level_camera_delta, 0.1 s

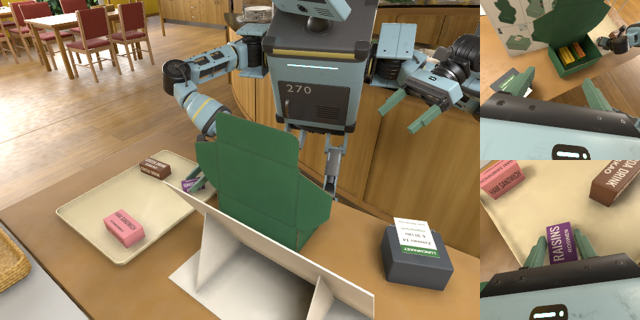R -178 617 818, -73 64 -25, -32 1 95, 52. L 359 329 667, -74 64 -22, -29 0 96, 91. Base. Camera 1419, -2 54 84, 100 3 0

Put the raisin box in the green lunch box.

R499500500501500499497 L500500500 B500500500
